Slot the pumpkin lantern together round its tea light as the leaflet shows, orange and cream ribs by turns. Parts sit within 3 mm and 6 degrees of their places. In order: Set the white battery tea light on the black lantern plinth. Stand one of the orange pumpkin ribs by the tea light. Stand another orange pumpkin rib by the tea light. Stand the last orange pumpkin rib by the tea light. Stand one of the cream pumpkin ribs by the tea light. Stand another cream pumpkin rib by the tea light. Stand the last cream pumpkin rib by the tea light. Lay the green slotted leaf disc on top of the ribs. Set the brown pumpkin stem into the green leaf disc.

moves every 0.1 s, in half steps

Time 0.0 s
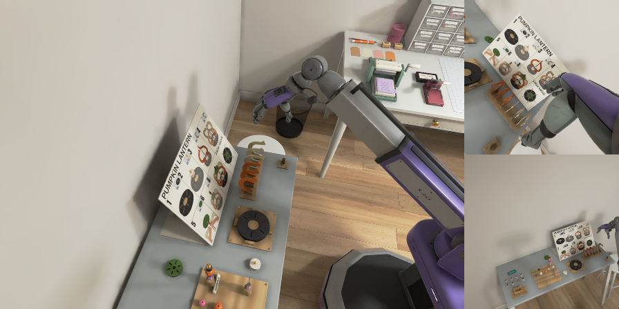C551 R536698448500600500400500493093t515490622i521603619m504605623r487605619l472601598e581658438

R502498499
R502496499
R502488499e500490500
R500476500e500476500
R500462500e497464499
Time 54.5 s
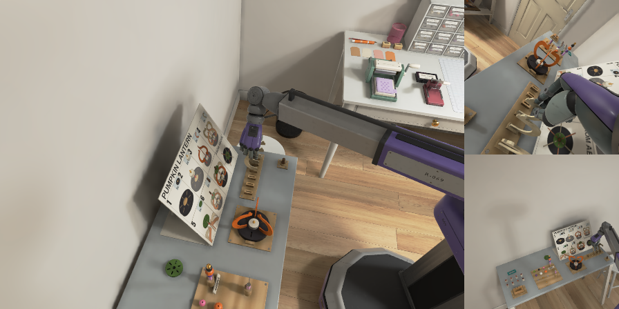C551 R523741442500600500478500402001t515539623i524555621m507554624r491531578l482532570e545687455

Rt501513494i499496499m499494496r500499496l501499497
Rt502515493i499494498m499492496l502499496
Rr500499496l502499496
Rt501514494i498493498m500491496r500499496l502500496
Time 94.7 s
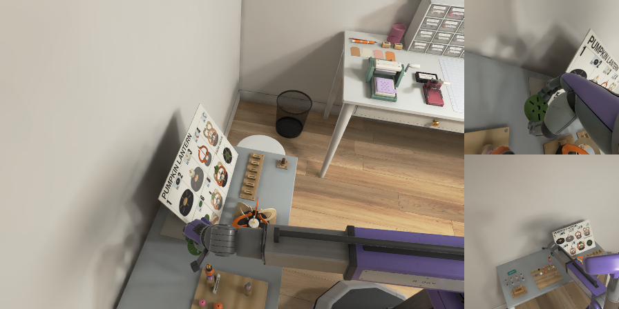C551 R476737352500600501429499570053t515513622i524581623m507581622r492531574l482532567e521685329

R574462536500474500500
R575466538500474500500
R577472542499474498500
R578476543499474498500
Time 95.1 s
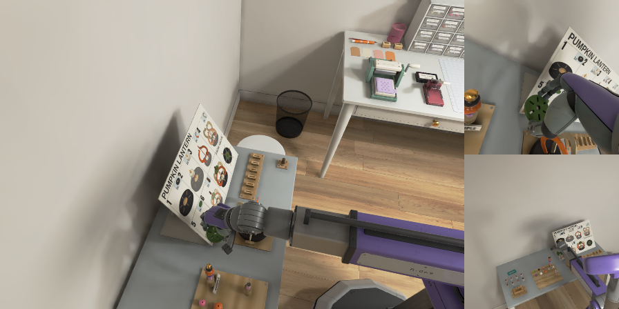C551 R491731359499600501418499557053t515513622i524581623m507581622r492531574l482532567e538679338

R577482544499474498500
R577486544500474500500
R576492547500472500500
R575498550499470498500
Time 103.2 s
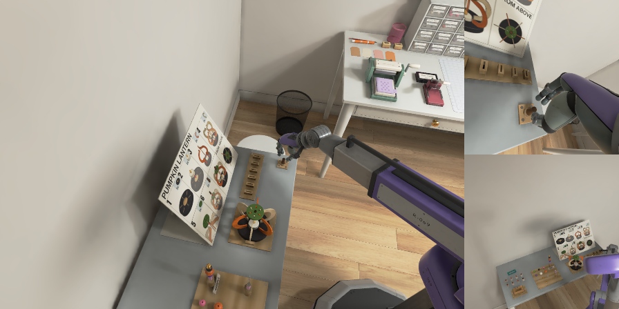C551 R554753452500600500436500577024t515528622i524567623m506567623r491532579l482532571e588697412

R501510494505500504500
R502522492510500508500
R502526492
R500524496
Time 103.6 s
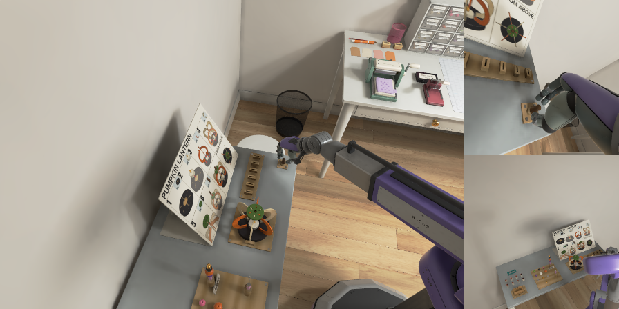C551 R555756451497600504436495577024t515528622i524567623m506567623r491532579l482532571e590701410

R499518498
R500512500
hold
hold
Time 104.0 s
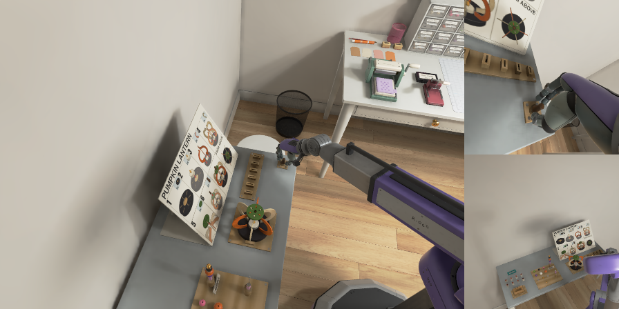C551 R554759451497600504436495577024t515528622i524567623m506567623r491532579l482532571e590704410

hold
Rt500505500i500497500m500496500
R501500497t500506500i500494500m500495500
Rt500506500i500495500m500495500
Rt500505500i500495500m500495500
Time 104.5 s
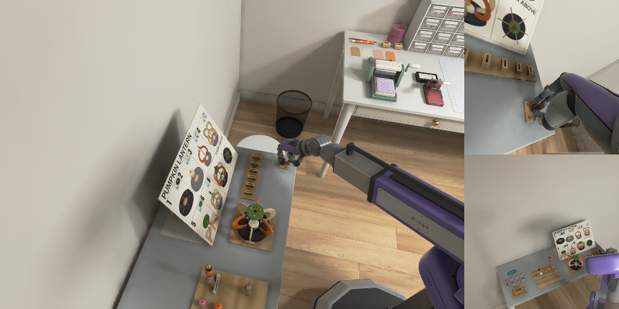C551 R554759451497600504436495577013t515534622i524562623m506562623r491532579l482532571e590704410

Rt500504500i500496499m500495500
Rt500502499i500499500m500498499r500499498l501500499
Rt500502499i500499500m500499499r500499497l501500498
Rm500499499r500499496l501500498
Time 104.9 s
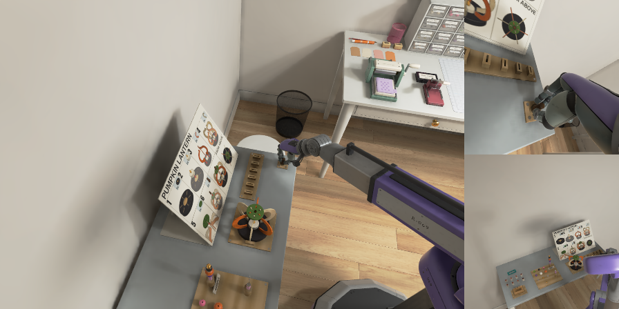C551 R554759451497600504436495577009t515536622i524560622m506560623r491531577l482532569e590704410

Rl501500498
Rm500498500r500499497
hold
hold
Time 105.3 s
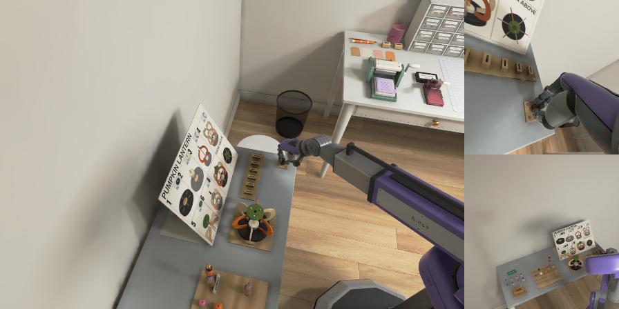C551 R554759451497600504436495577008t515536622i524559622m507560623r492530575l482532567e590704410

R500492500t500502499i500499500m500498499
R501484497
R498474489500496500500
R493466476501490502500
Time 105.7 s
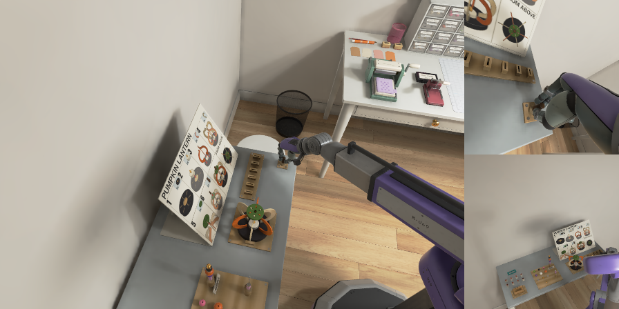C551 R554756450497600504435495576008t515536621i524558622m507560623r492530575l482532567e590702409

R482456455501478502500
R472450432500468500500
R467448417500466500500
R463446410500468500500
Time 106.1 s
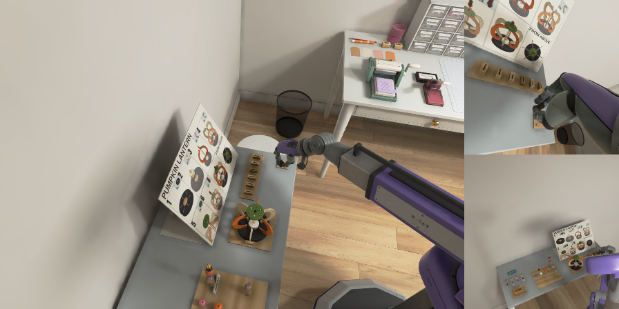C551 R549747437496600504421494562008t515536621i524558622m507559623r492530575l482532567e590694402

R460448405498470501500
R457452404498470501500
R456454402498472501500
R456456405498472501500
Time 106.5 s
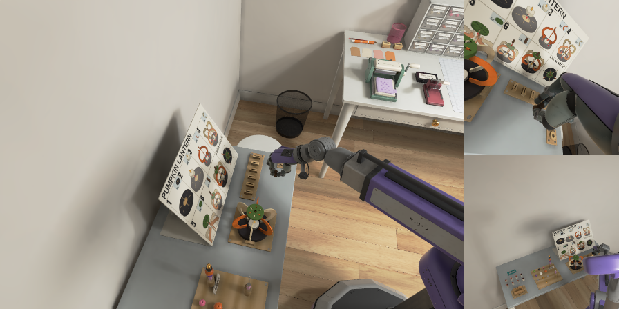C551 R541737418495600504411494545008t515536621i524558622m507559623r492530575l482532567e586686390

R456458405498474501500
R453462405497474499500
R452464403497472499500
R450468404498470501500
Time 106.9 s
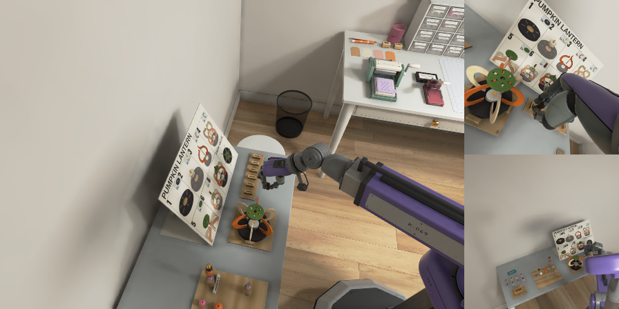C551 R532730399495600502404495528008t515536621i524558622m507559623r492530575l482532567e581679378

R449472402498472501500
R448480405498476501500
R455496420498484501500
R467510443
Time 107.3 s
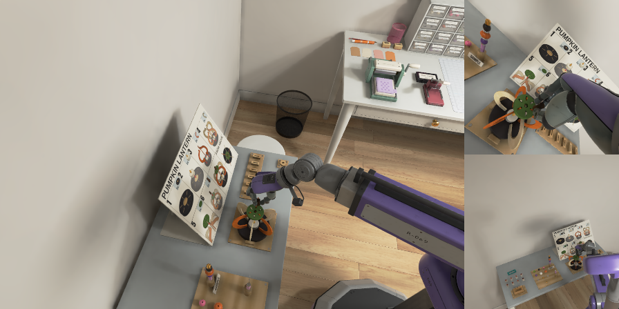C551 R522728382495600501401494514008t515536621i524558622m507559623r492530575l482532567e574676367

R483512468
hold
hold
R500498500
hold
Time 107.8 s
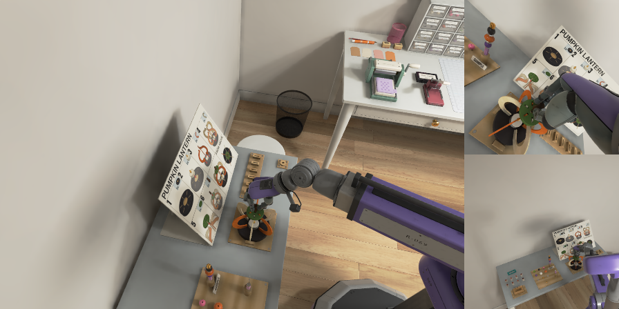C551 R521729379494600501401494514008t515536621i524558622m507559623r492530575l482532567e572678365

R500500500499500498500
R501504502495500496500
R501506502492500495500
R501506502
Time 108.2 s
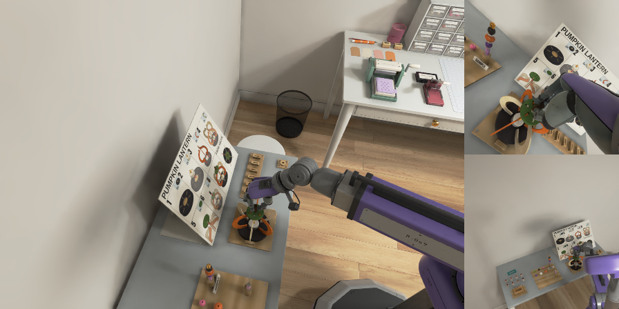C551 R521730379497600498401497515008t515536621i524558622m507559623r492530575l482532567e571678366

R501506502
R500508500
R500508500
hold
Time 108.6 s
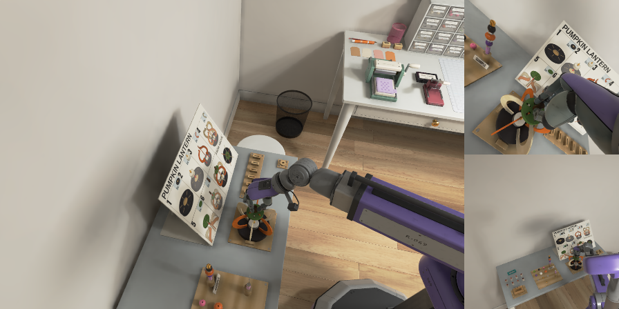C551 R521731380497600497401497515008t515536621i524558622m507559623r492530575l482532567e571679366

hold
hold
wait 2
R503500501
hold
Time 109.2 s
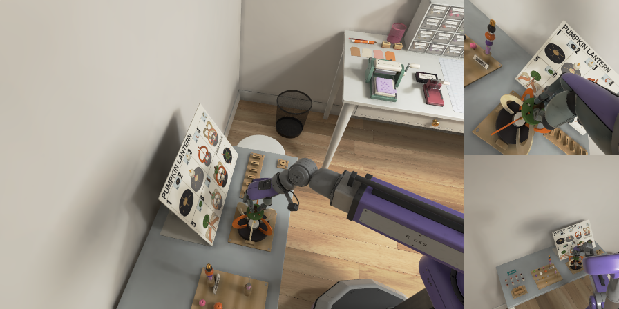C551 R521731380497600497401497515008t515536621i524558622m507559623r492530575l482532567e571679366

hold
R500498500
hold
hold
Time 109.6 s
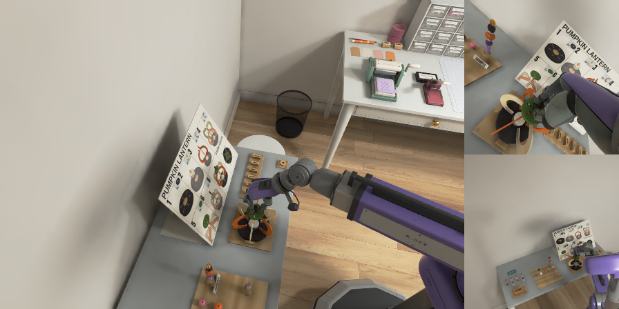C551 R521731380497600497401497515008t515536621i524558622m507559623r492530575l482532567e571679366

R500500500
R500504500
hold
R500504500
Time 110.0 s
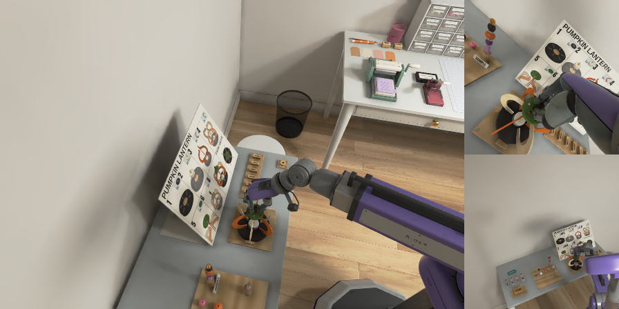C551 R521732380497600497401497515008t516536621i524558622m507559623r492530575l482532567e571680366

hold
R502502499
hold
hold
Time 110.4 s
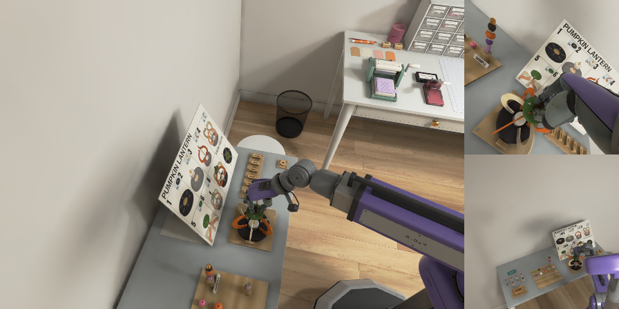C551 R521732380497600497401497515008t516536621i524558622m507559623r492530575l482532567e571680366

R501500502
Rt500501500r500500499
R500502500t499500500m500501500r500500499
Rt500499500i500501500r500499500
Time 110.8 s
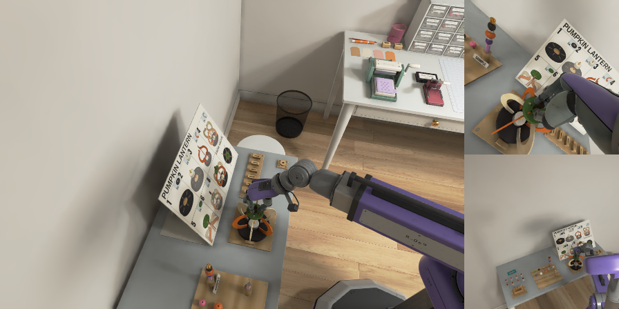C551 R521733380497600497401497515008t516536622i524558622m507560623r492530575l482532567e571680367

Rm500501500r499500500
Rt500499500i500502500m500501500r500500499
Rt500498500i500502500m500502500r500500499
R503488501t500495500i500505501m500505500r501500500
R506470499501500497500t500493500i500508501m500507500r500501501l500500502
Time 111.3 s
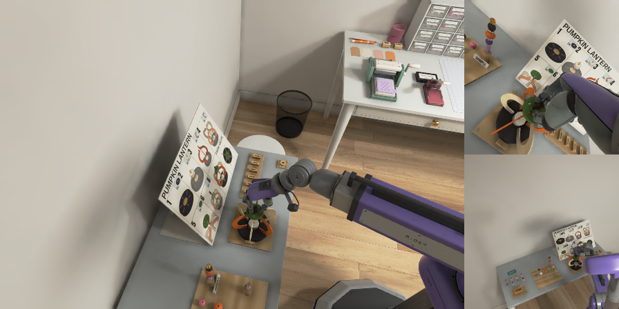C551 R521732380497600497401497515016t515532622i524563623m507564623r492530575l482532567e571680366

R513448494502500496500i500507500r500501502l500501502
R520428487504500495500i500504500l500501502
R524418485l500501502
R522416486503500498500r500500501
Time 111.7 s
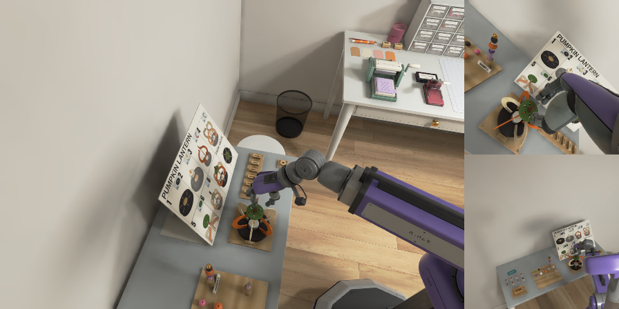C551 R524720378499600499401499515025t515528622i524568623m507568623r492531577l482532569e574669364

R515436491
R509464495l500500501
hold
hold
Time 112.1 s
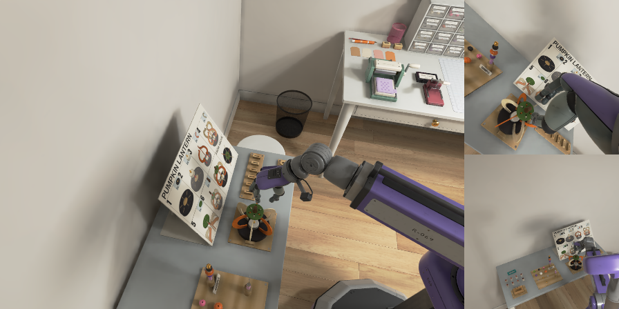C551 R526711377500600500401499515025t515528622i524568623m507568623r492531578l482532570e575663362

hold
hold
hold
hold
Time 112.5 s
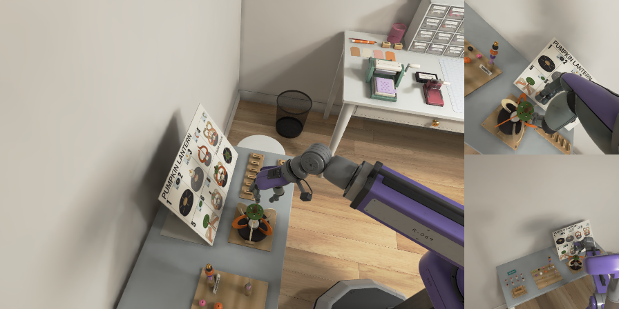C551 R526711377500600500401500515026t515528622i524568623m507568623r492531578l482532570e575663362

hold
hold
hold
hold
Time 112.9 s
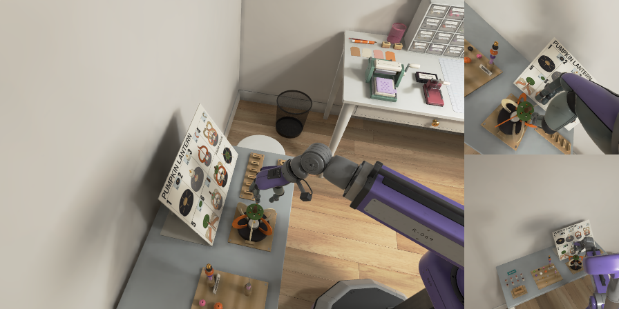C551 R526711377500600500401500515026t515528622i524568623m507568623r492531578l482532570e575663362

done
